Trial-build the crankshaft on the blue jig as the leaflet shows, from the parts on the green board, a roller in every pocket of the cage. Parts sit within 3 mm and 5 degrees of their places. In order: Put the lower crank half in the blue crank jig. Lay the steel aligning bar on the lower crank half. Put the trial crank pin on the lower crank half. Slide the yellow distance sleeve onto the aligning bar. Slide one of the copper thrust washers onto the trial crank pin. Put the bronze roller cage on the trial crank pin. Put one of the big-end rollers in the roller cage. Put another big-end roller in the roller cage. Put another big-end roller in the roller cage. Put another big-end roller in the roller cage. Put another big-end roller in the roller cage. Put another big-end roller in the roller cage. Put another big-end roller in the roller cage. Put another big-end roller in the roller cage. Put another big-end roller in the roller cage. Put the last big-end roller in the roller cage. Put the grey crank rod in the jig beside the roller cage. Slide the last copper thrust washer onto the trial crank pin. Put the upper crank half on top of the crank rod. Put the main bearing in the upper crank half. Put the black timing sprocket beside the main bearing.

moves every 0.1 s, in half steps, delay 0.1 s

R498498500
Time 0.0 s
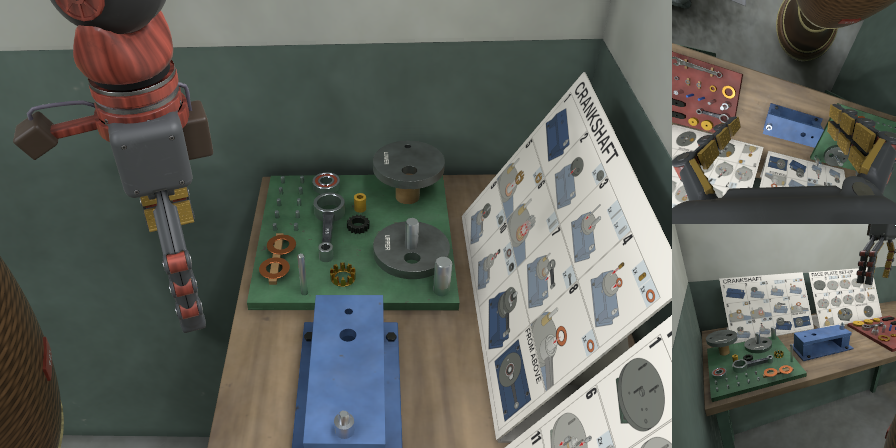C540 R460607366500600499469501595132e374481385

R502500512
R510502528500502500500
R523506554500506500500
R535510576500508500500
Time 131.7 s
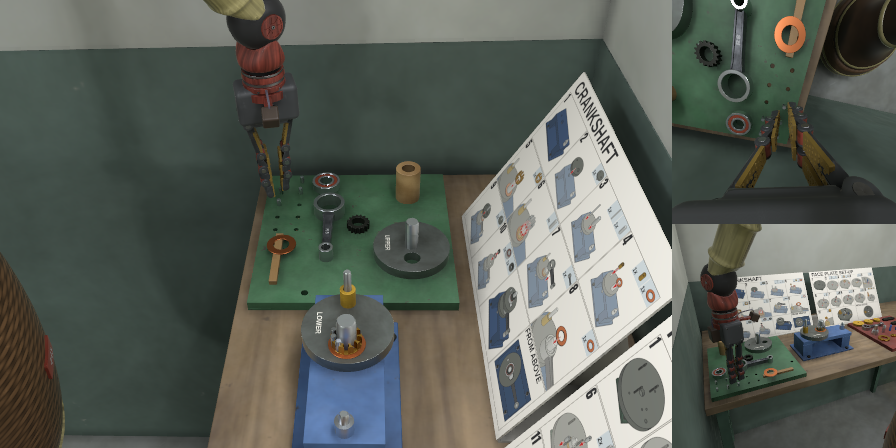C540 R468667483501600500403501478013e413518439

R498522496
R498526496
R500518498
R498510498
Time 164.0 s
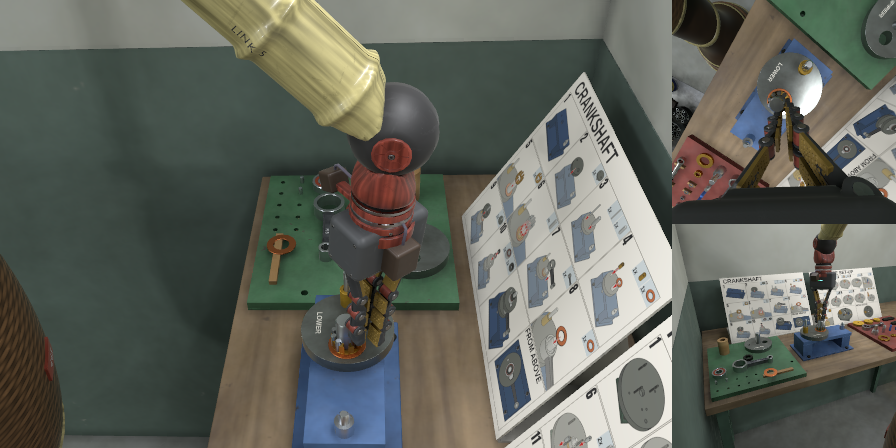C540 R502650386490599504579505562005e429513387

R498502500
hold
hold
hold
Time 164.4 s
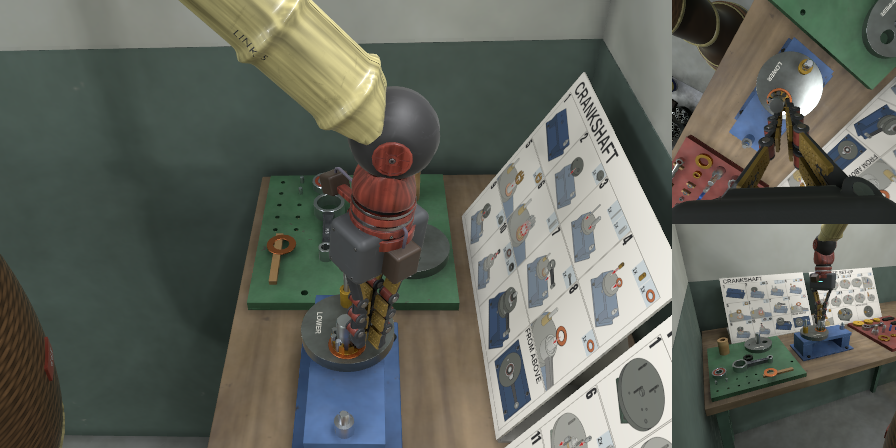C540 R502651386490599504579505562005e429514387

R496496502500502498510
R496496502500502498507
R496496500500500500500
R498496500
hold
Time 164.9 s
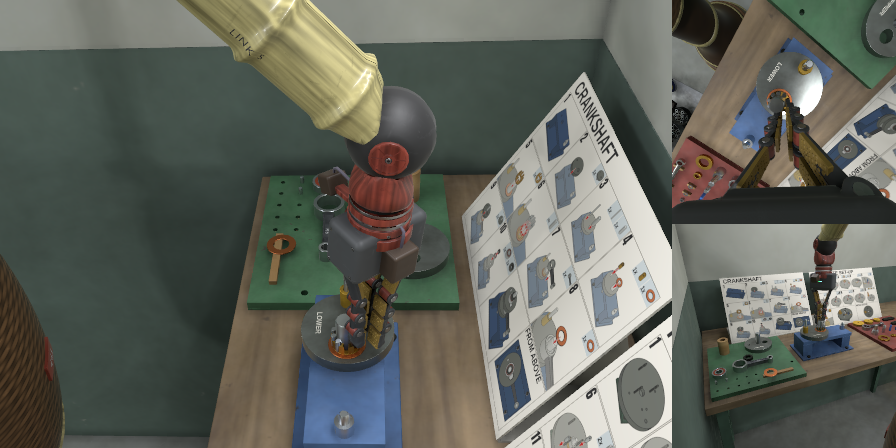C540 R502651386491599504579505561005e429513387

hold
hold
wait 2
R500478500
R500458498500498500500
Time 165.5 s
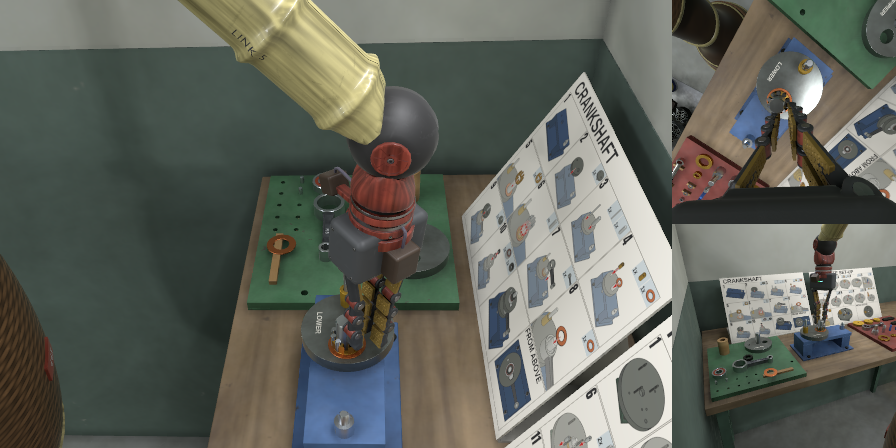C540 R502651386490599504579505561013e429514387

R498442508500492500500
R490444522500480500500
R485450548500462500500
R481460568500444502500
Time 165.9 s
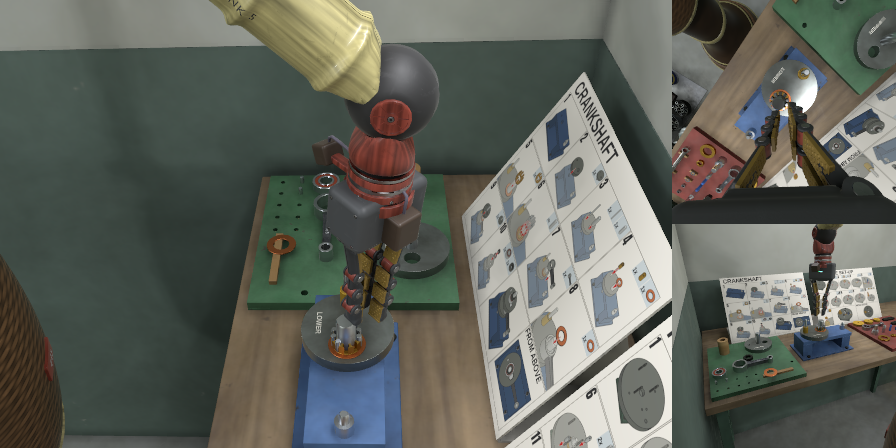C540 R502640388490599504573505569013e425509388

R479474580500434502500
R477484584502430502500
R475490582504430502500
R475494582504430502500
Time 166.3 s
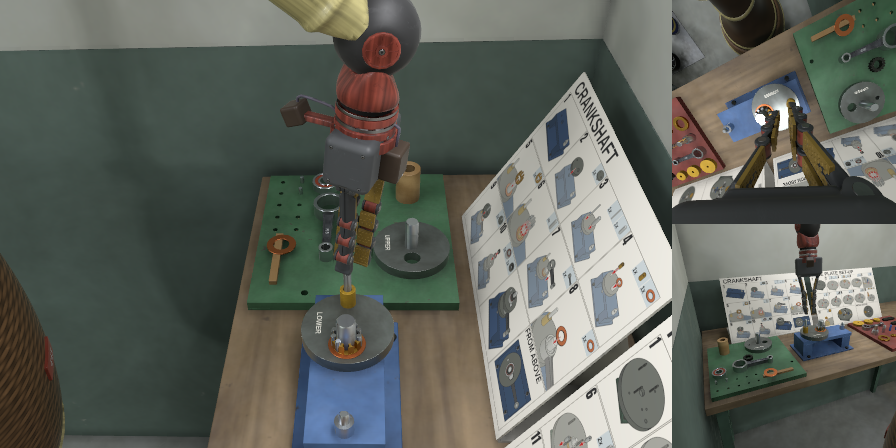C540 R499636402489599499539505592013e421506396

R477502582504430502500
R477512582504430500500
R477522580504432500500
R477524580504432500500
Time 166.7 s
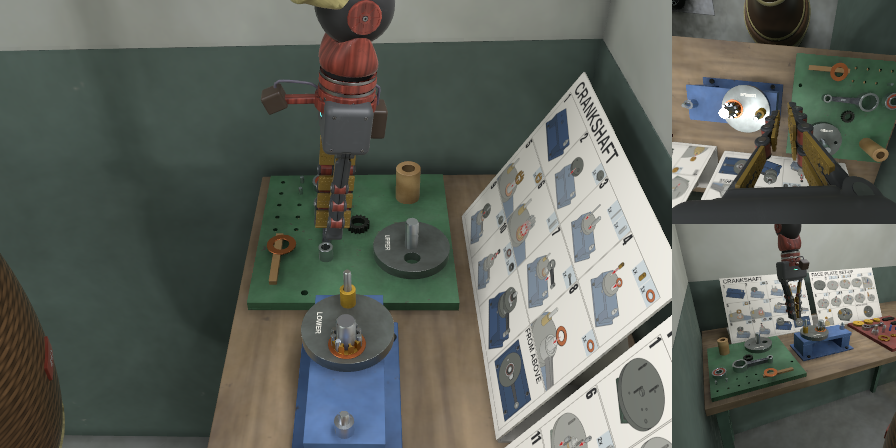C540 R493638421489599495484504599013e419505405

R477526580504430502500
R477528580506430500500
R477530580506430500500
R477528580506430500500
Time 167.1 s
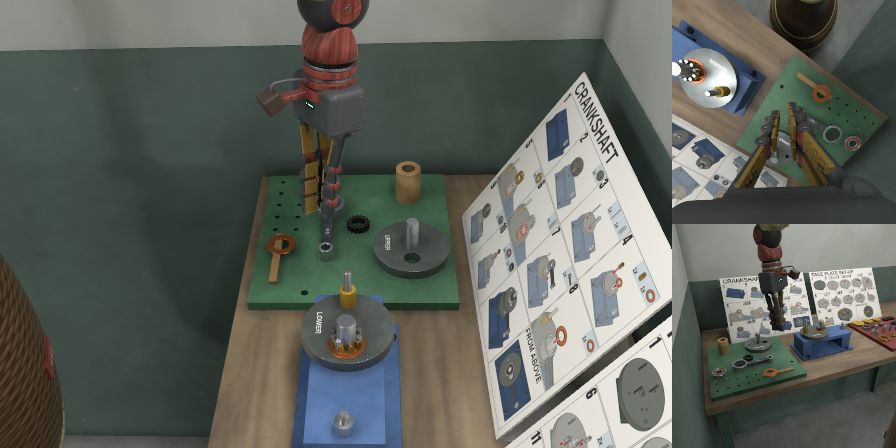C540 R489644439492599492439501579013e419508414

R479528580506432500500
R479530580506432500500
R479532580506430500500
R479532580508430500500
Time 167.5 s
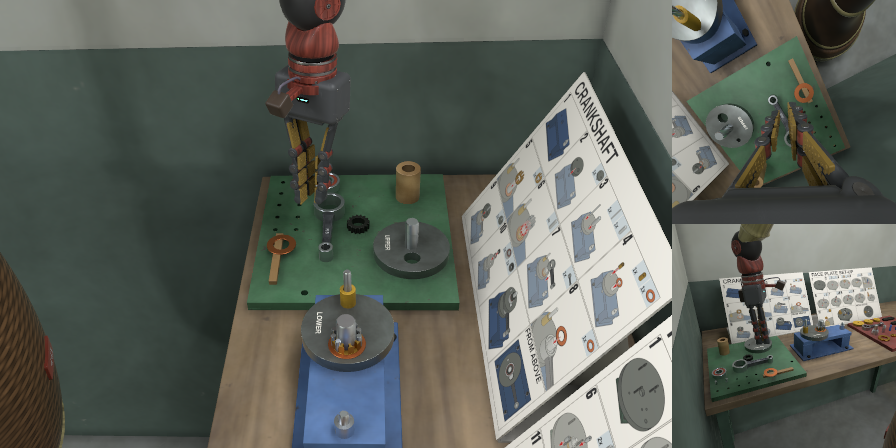C540 R485651456496600491408499540013e418511424

R477532580508430500500
R477532578508432498500
R477532580508432498500
R479534578508432500500
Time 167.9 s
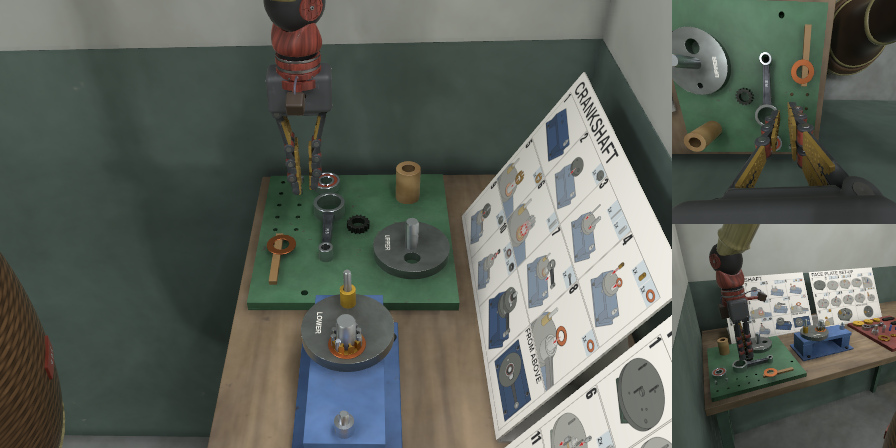C540 R481657471499600494400499497013e417516433

R481532570508438500500
R485526560508446498500
R485518544506460498500
R490512530506474500500
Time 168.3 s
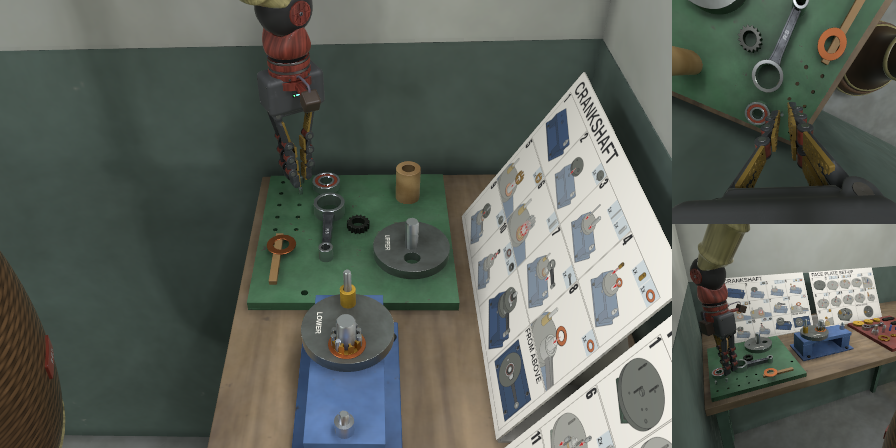C540 R477665487501600498413500451013e417521441

R496504514504486500500
R498498502
hold
hold
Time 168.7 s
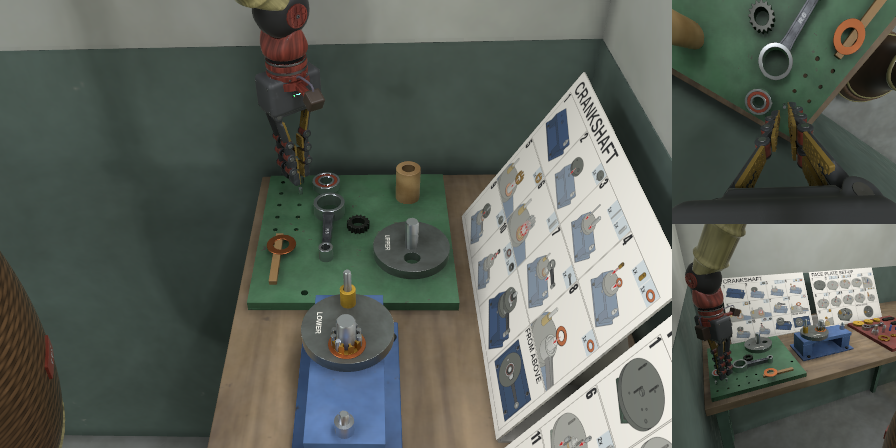C540 R477666490501600500418501443013e417523443

hold
hold
R500496496
R500496494
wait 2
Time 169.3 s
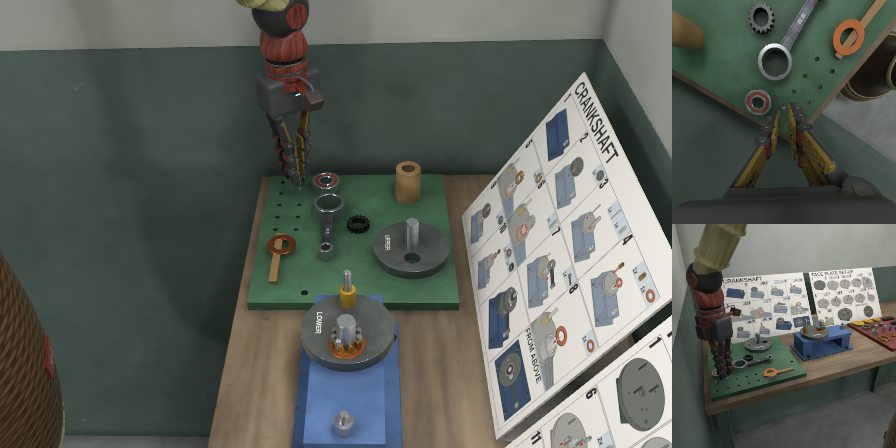C540 R477666490501600500418501443013e417523443

hold
R498510498
R498522498
R498528498
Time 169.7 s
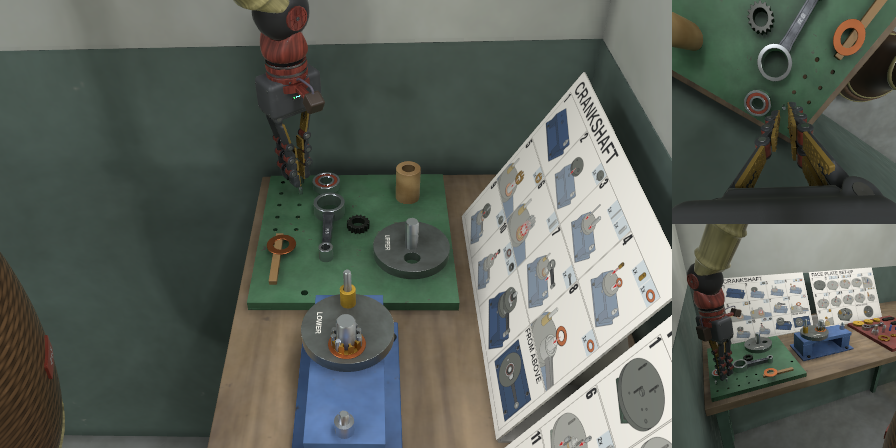C540 R477668490501600500418501443013e417523443

R500520498
R498510496
R498504496
hold
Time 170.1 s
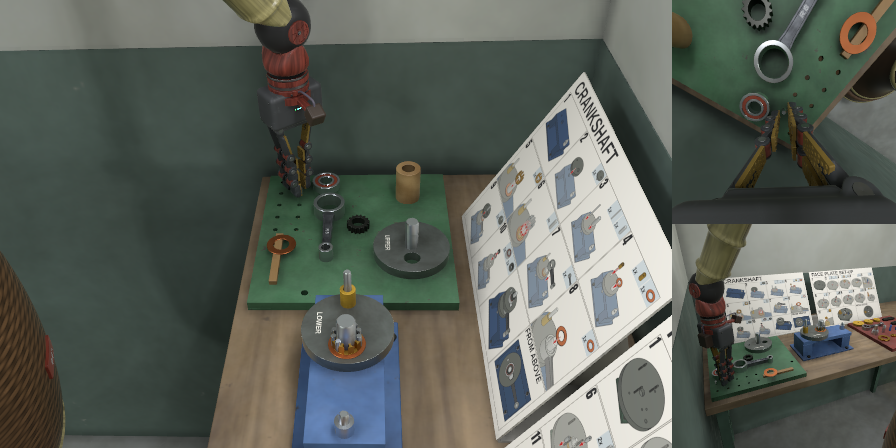C540 R477672490501600500418501443013e419526444

hold
R500496498500502500487
hold
R498496498500500500500
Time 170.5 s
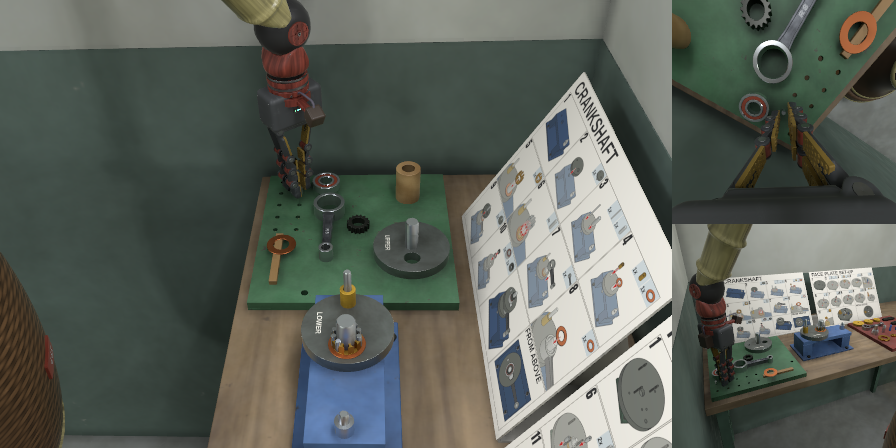C540 R477673490501600500417501444013e419527444

hold
hold
hold
hold
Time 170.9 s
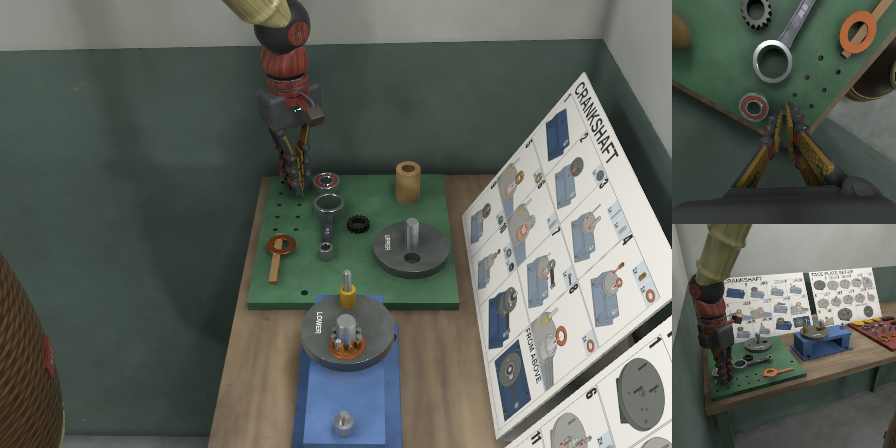C540 R477673490501600500417501444007e419527444

hold
hold
hold
hold
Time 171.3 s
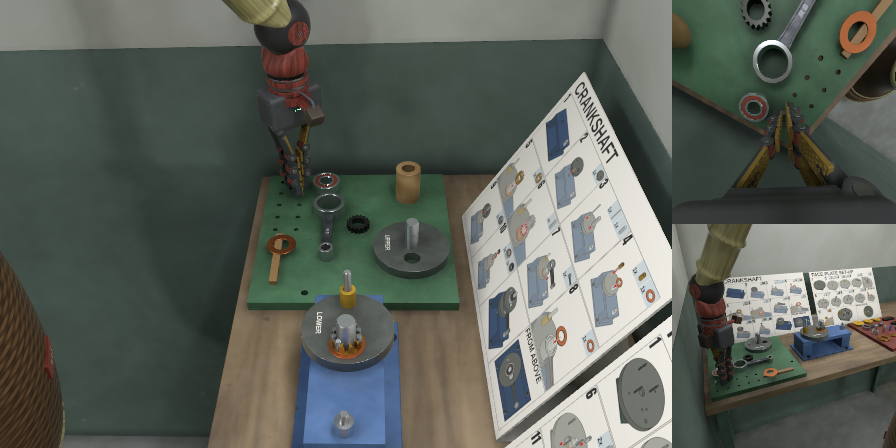C540 R477673490501600500417501444006e419527444

hold
R498476498
R500458494500502500500
R502450480500516500500
R504460462500534502500
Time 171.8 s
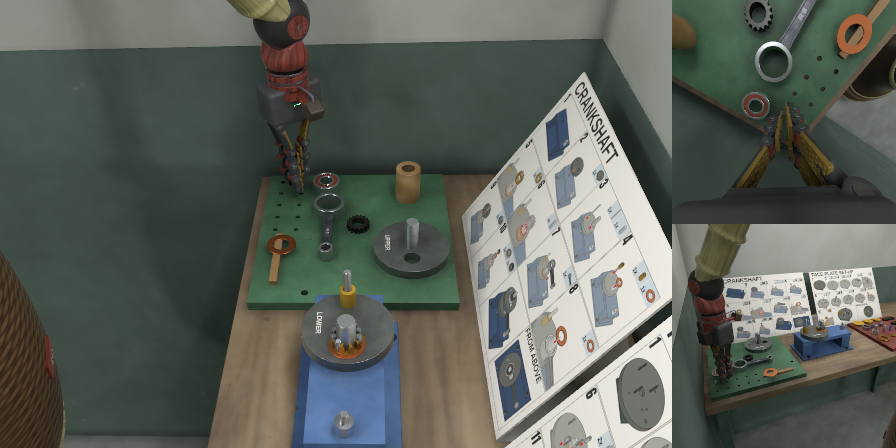C540 R477669490502600500417501444006e418524443

R513464444502552502500
R517464432502562502500
R515462426502568502500
R515462424500572502500
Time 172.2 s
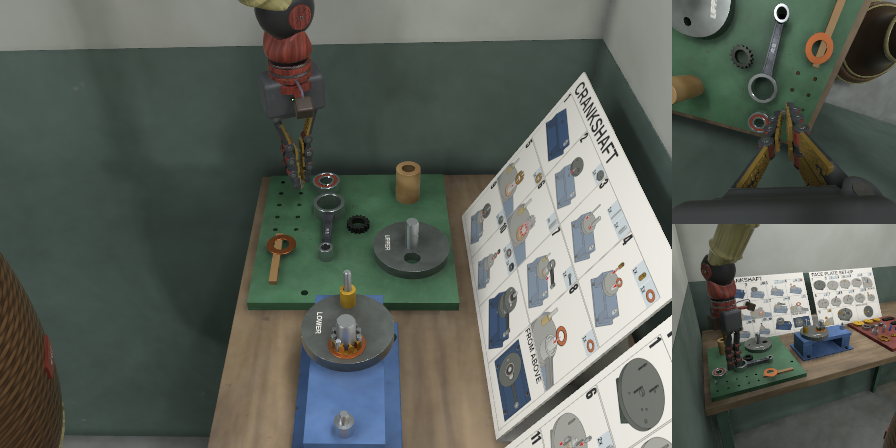C540 R479662480501600501403501474006e417518436

R515462424500572502500
R515464424498572502500
R515466426498572504500
R515466426500572504500
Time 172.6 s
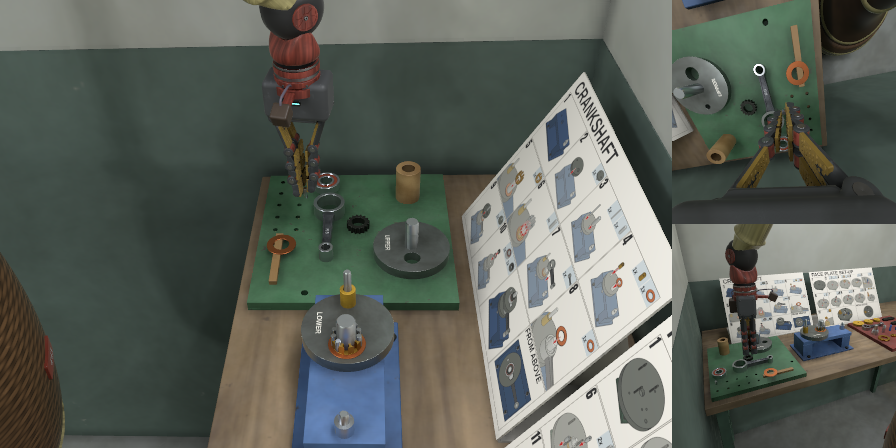C540 R482655465500600502403500525006e416512426

R517466424500570502500
R517466422500570502500
R515466424500570504500
R515466424500572504500
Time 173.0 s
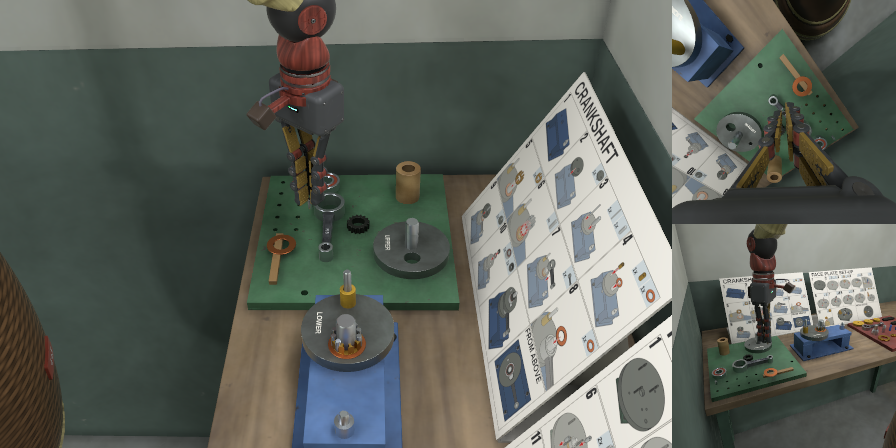C540 R486648449499600503427497569006e415507417

R515468424498572504500
R517470424498572504500
R517470424498570506500
R515472424500570506500
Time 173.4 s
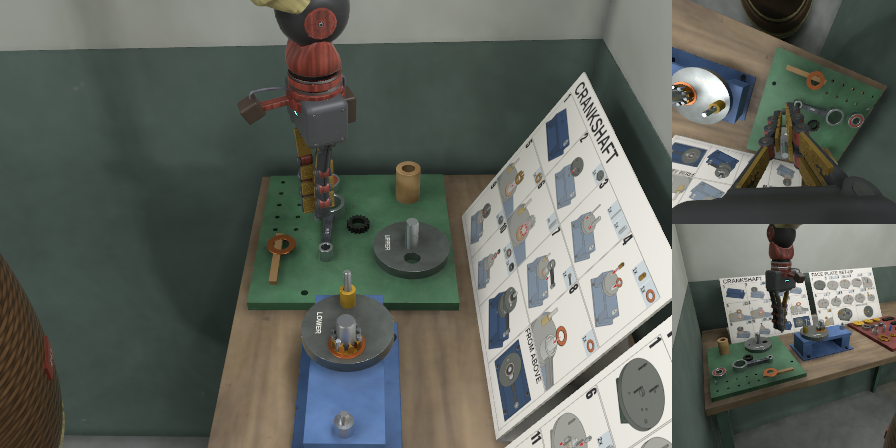C540 R489642434498600504471496596006e415504409

R515470424500572504500
R515470424498572504500
R517470426498572506500
R515474426498570506500
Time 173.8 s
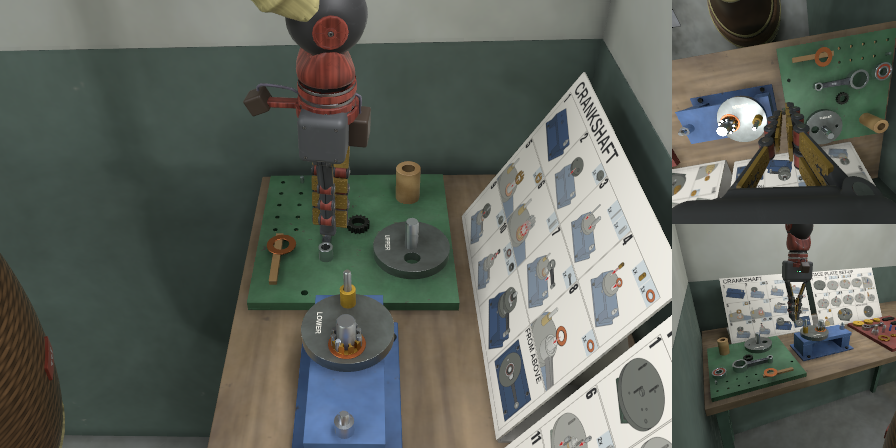C540 R493637419497600506522495597006e414501401

R517484426498570506500
R515492426498570506500
R515504426498572506500
R515510424498572506500
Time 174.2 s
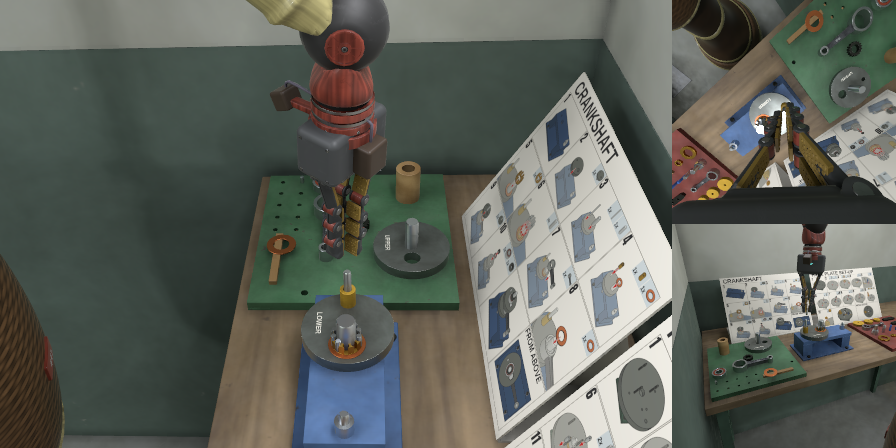C540 R496634404495600507567498575006e415501394

R515518424498572506500
R515522428498570506500
R511532436496562506500
R509540446496552504500
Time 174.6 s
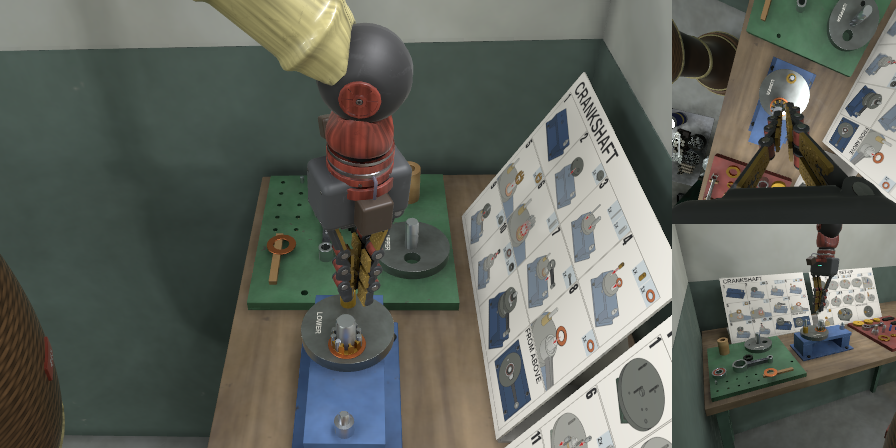C540 R500637388495599509595502532006e420504386

R506542464498536502500
R502536480498522500500
R500520492498510500500
hold
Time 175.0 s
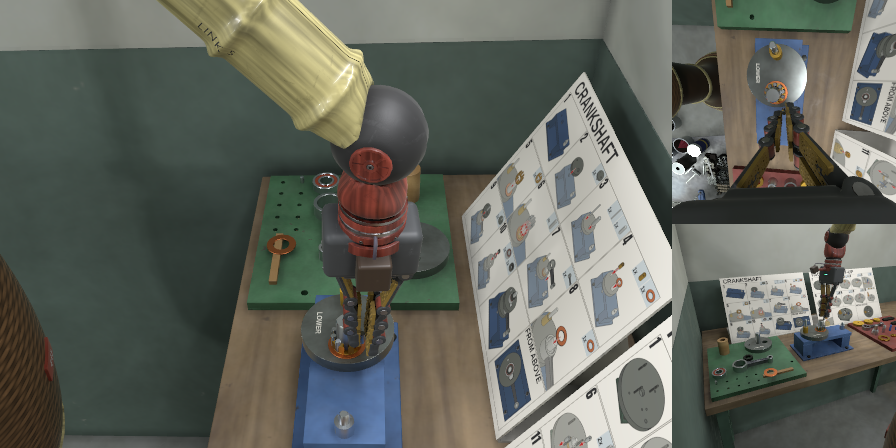C540 R502646380495599510600505505006e425510382

hold
hold
hold
hold
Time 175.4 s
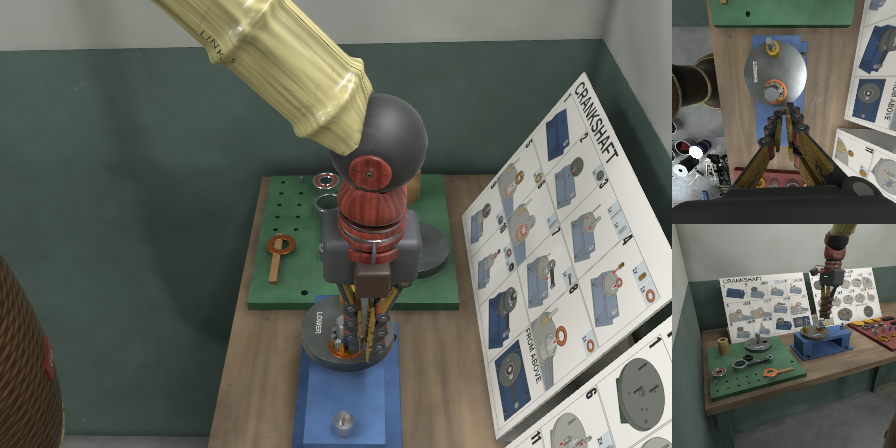C540 R502647379495599509600505503006e426510382

R498498502
R496496504
R496496504
hold
hold
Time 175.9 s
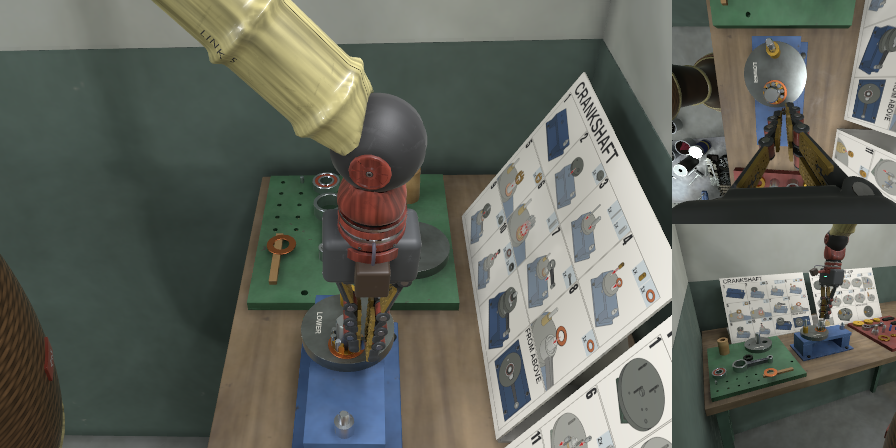C540 R502647380495599509600505503006e425510382

hold
R496498504
R494498508
R490500510
R490500510
R490500510
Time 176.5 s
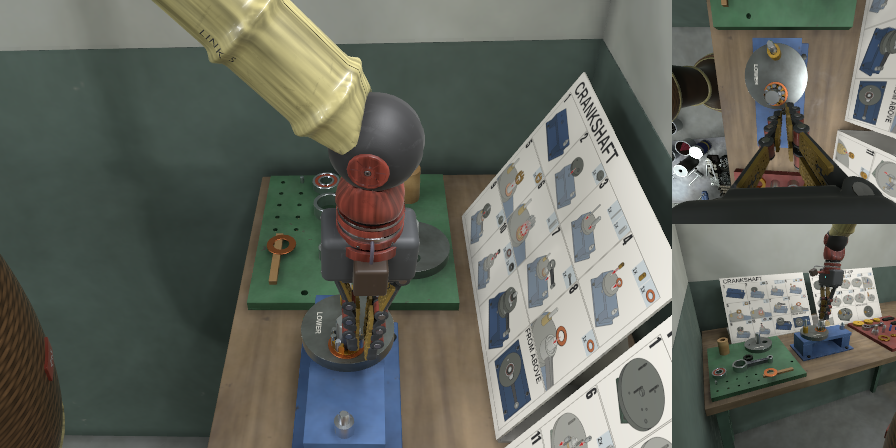C540 R501648381495599509600505503006e425510383

R490500510500502500500
R490500508
R492502506
R496502506
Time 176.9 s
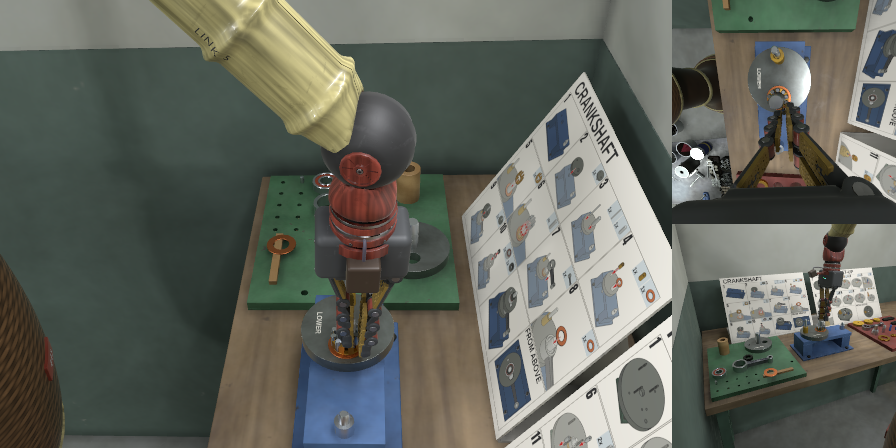C540 R500648382495599509600505502006e425509383

R496504504
hold
R498500500
R498500500
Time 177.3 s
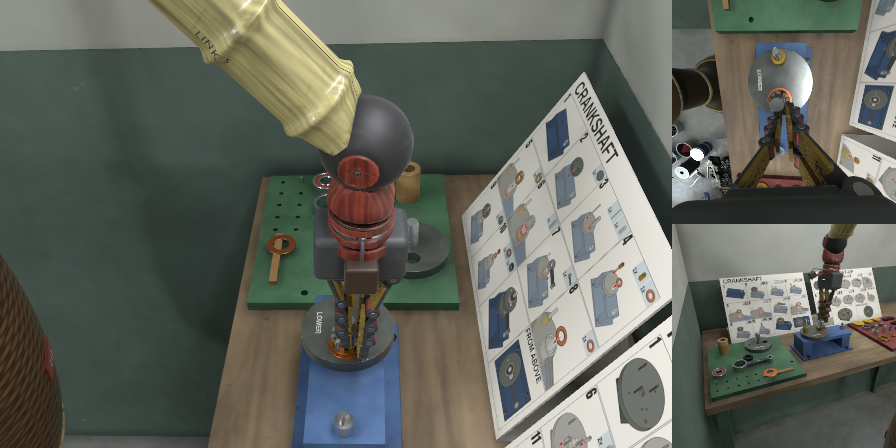C540 R499649383495599509600505502006e425510384

R498502502
R498502502
R498502502
hold
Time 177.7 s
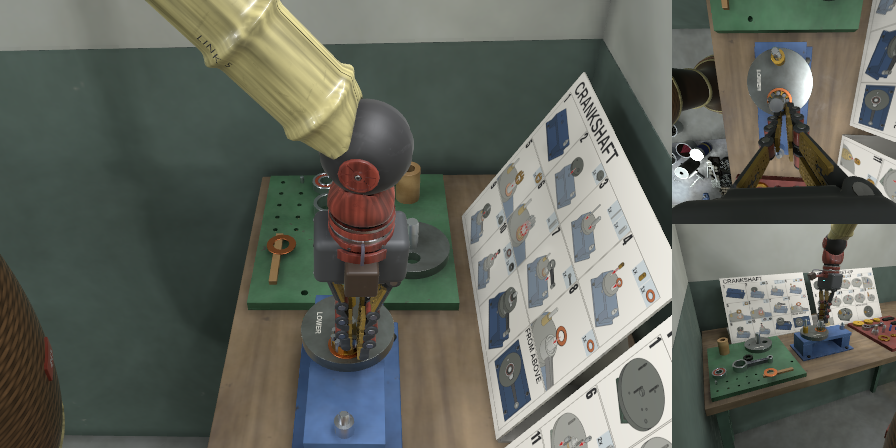C540 R500650383495599509600505502006e426510384

hold
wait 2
R496498500500500500510
R496498500500500500507
hold
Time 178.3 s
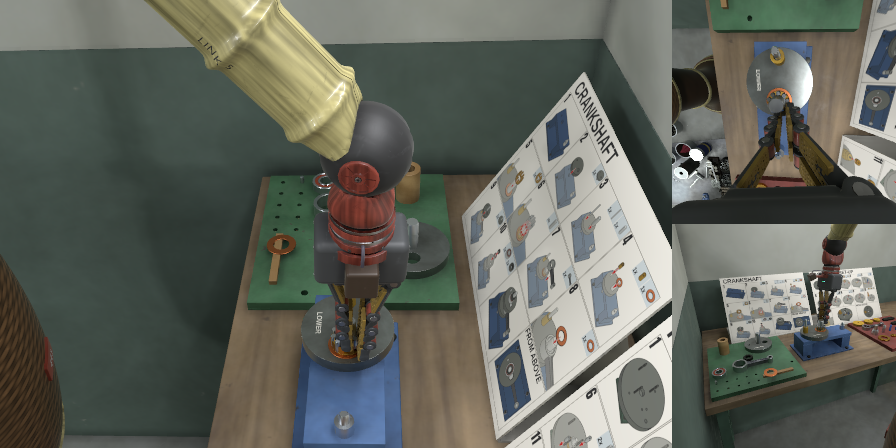C540 R500651383495599509600505502006e426511384

R498496502
hold
hold
hold
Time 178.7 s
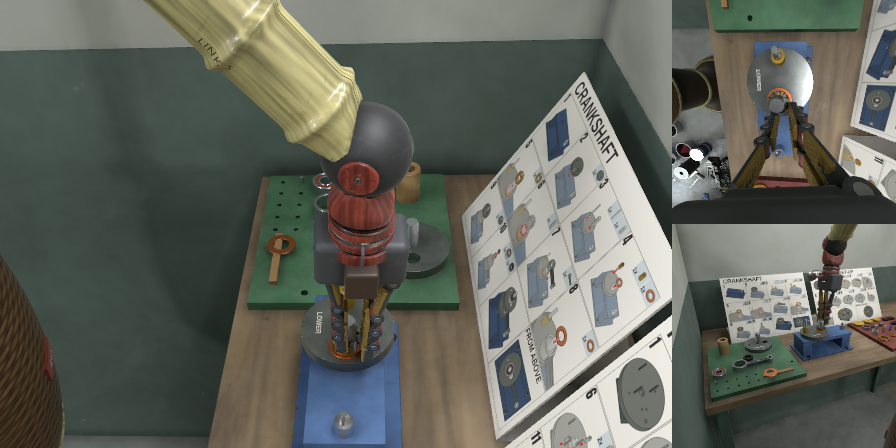C540 R499651383495599509600505502013e426511384

hold
hold
R498478498
R496458498500498500500
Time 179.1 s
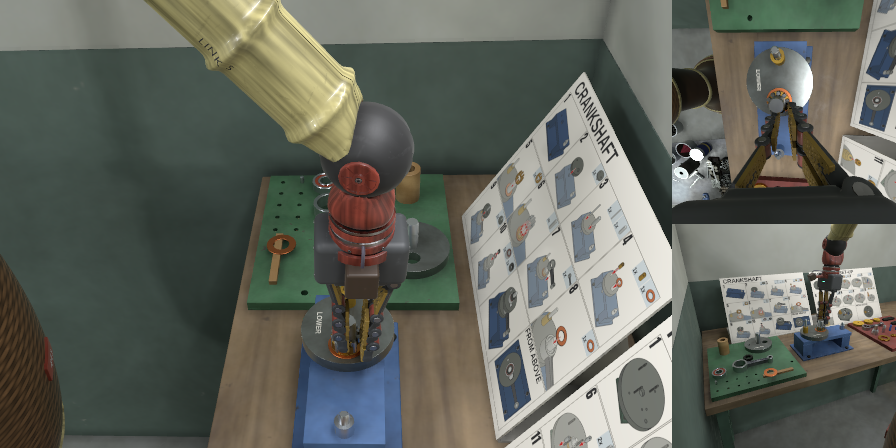C540 R500651383495599509600505502013e426511384

R496442506500490500500
R490446522502478500500
R489454546502460500500
R485466566502442502500
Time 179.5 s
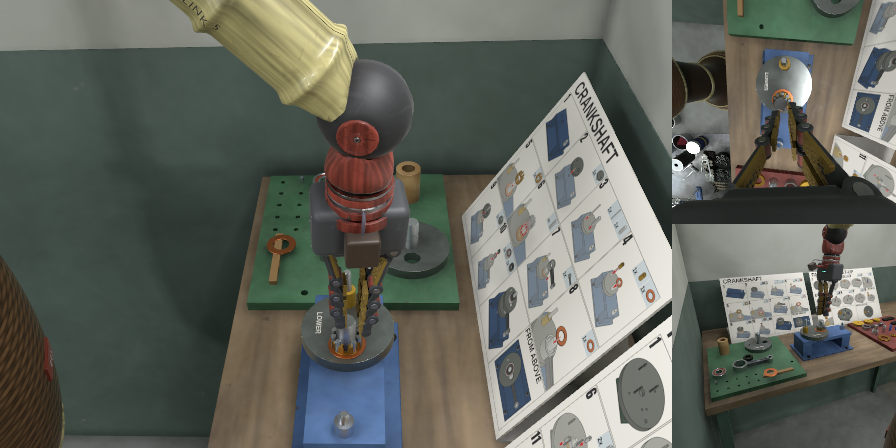C540 R499641385494599509599504513013e422506385

R483476578504432502500
R481482578504428500500
R481486576504428500500
R479490576504428500500
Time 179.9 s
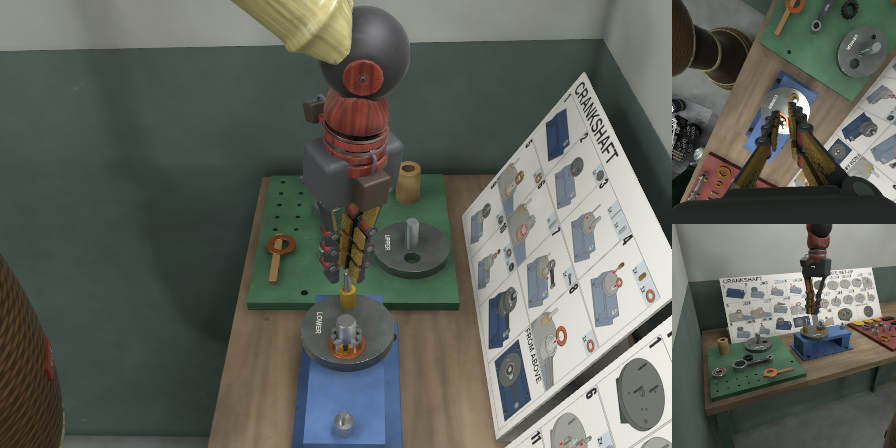C540 R496637399490599507585505552013e419504392

R481498578506428500500
R481506578506428500500
R483512576506428498500
R483518576506428498500
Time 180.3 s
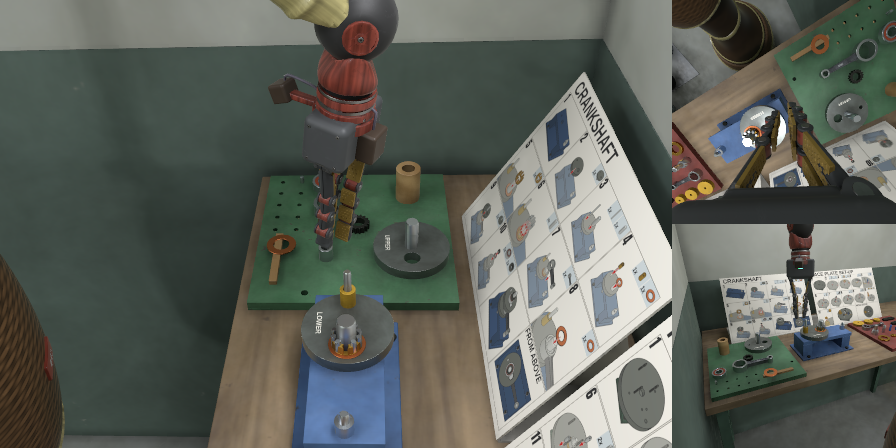C540 R492637417487599503542503591013e419504400

R481520576506428498500
R483520576506430496500
R483520576508430496500
R483522576508428496500
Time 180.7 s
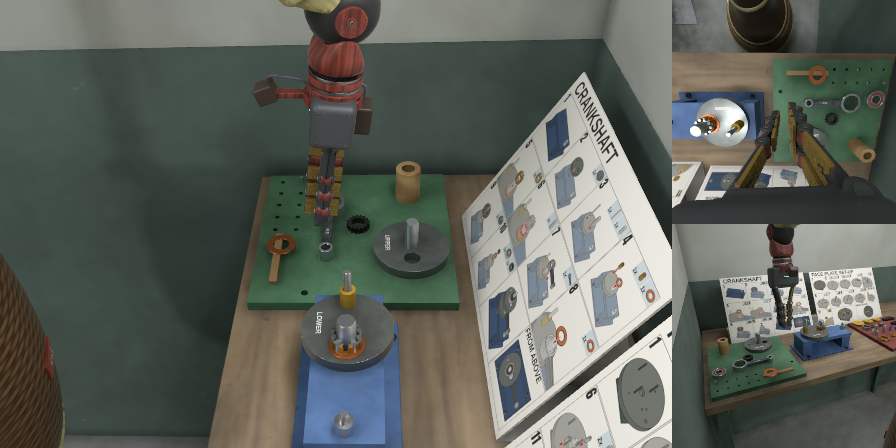C540 R489642433488599500492499600013e419506409

R483524574508428496500
R483524574508428496500
R483524574508430496500
R483524576508430494500
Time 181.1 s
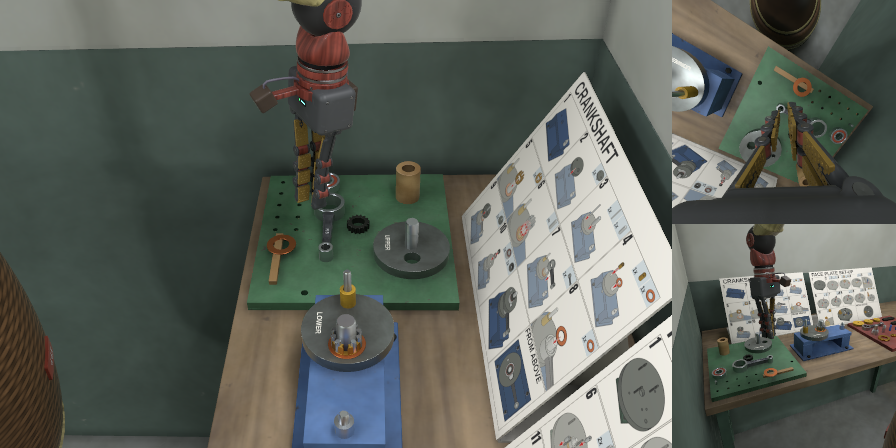C540 R486647449490600499444496583013e419509417

R483524576508428494500
R483524576508428494500
R483524574510428494500
R483526574510430494500
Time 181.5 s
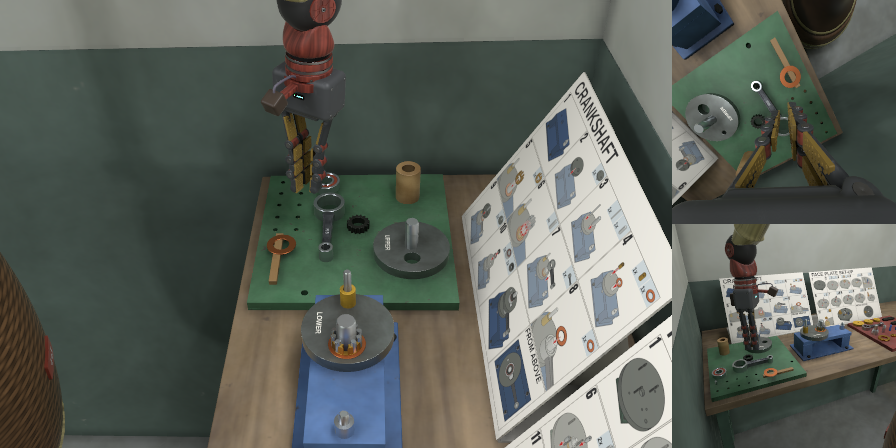C540 R483653465494600499410495544013e418513426

R483526574510430492500
R485528576510428492500
R483530574510428492500
R485528574510430492500
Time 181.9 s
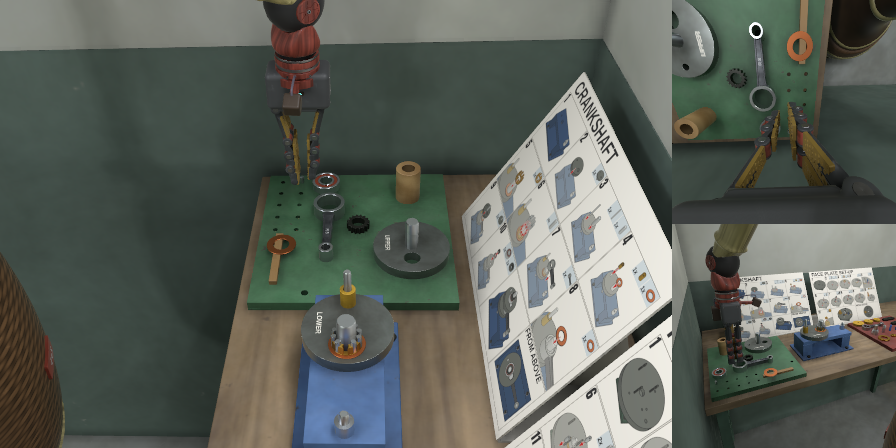C540 R480659479498600503400498501013e418517434

R485524568510438492500
R485520558508446492500
R489514542506458494500
R492510526506472496500
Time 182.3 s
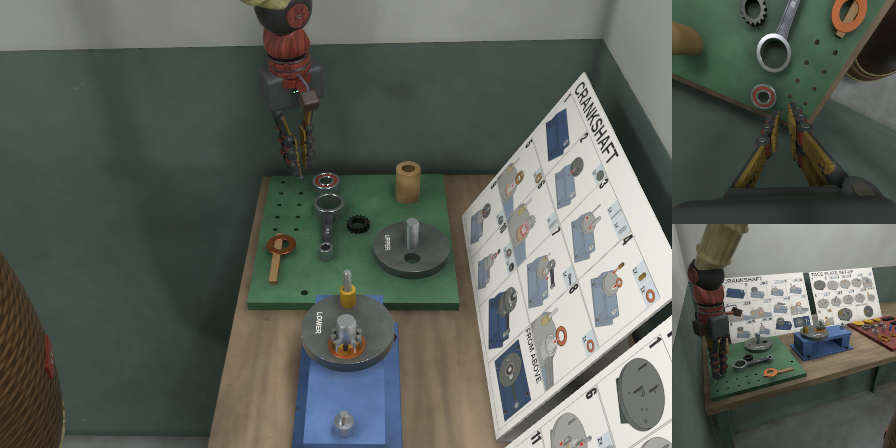C540 R477665495501600508412505453013e417522441

R498502512504486498500
hold
R498496498
hold
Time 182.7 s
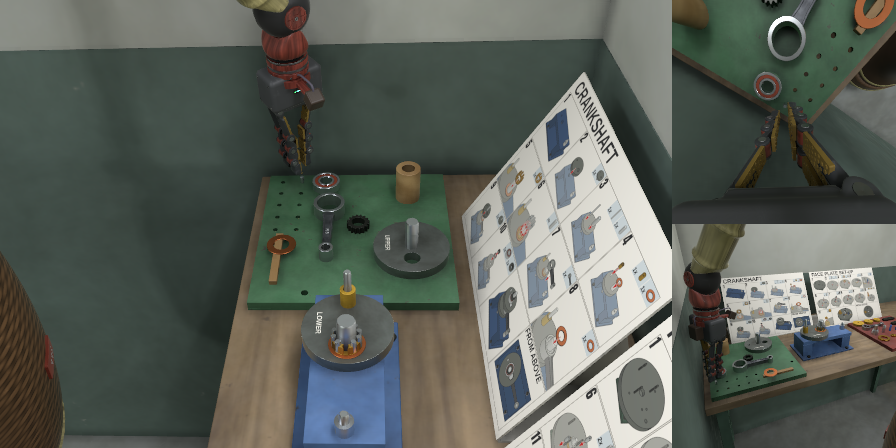C540 R477666498502600510417507445013e417524443

hold
hold
R500496496
R500494494
hold
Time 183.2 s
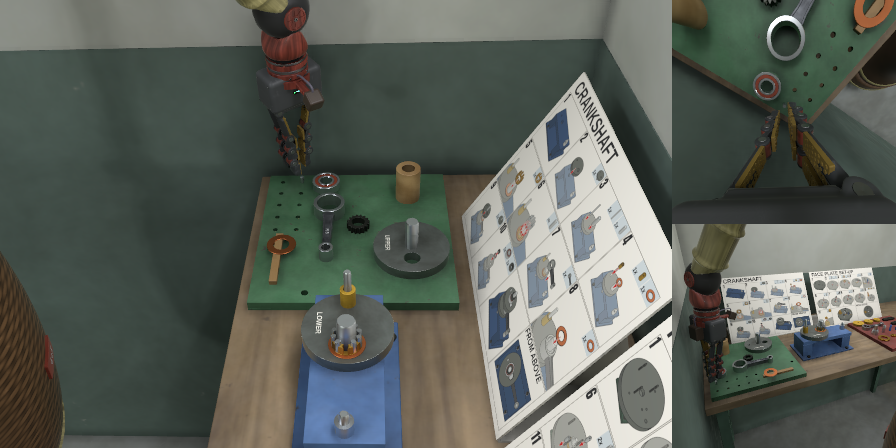C540 R477666498502600510416507445013e417524443

hold
hold
R498510498
R498524498
R498528496
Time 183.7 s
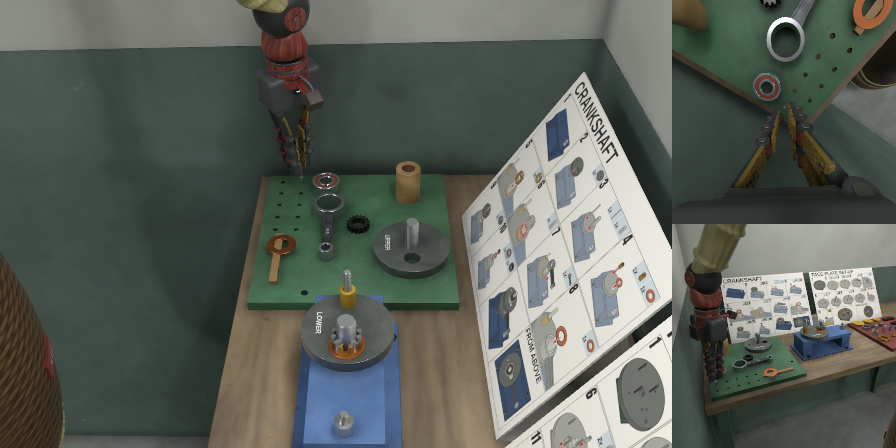C540 R477667497502600510416507446013e417524443

R500520498
R498510498
R498504496
R498500496
